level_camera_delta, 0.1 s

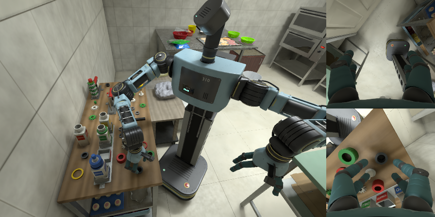R -94 694 365, 0 100 1, -43 1 -90, 52, tips 19 -34 131, 19 34 131, -19 34 131, -19 -34 131. L 331 489 225, 0 100 0, -83 0 56, 112, tips 19 66 131, 19 -66 131, -19 -66 131, -19 66 131. Base. Camera 1628, 3 66 75, 100 -5 0

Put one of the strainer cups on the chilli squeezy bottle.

R506516494499505500501i500501500m500501500r500500500 L500500500 B500500500
